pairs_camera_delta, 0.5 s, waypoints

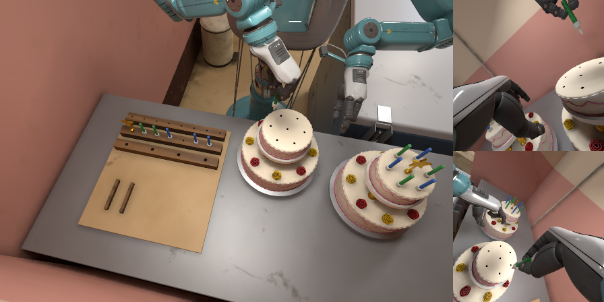R 117 -129 618, 2 46 89, 64 67 -36, 0, tips 15 36 125, 16 55 126, 6 44 66. L 302 -80 721, -12 80 58, 6 -58 81, 38, tips 15 -11 124, 15 -83 126, 6 -44 74. Base. Camera 842, 0 -45 -89

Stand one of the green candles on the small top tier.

R: position x=+91 y=+26 z=+12 rotation rx=-0.7 ry=-2.0 rz=-4.8 grip=+1 thumb thumb_x=+0 thumb_y=+7 thumb_z=-2 index index_x=+1 index_y=-6 index_z=-2 middle middle_x=+0 middle_y=+0 middle_z=+0 | L: position x=+0 y=+0 z=+0 rotation rx=+0.0 ry=+0.0 rz=+0.1 grip=+1 thumb thumb_x=+0 thumb_y=+0 thumb_z=+0 index index_x=+0 index_y=+0 index_z=+0 middle middle_x=+0 middle_y=+0 middle_z=-1 | base forward=+0 left=+0 turn_left=+0.0
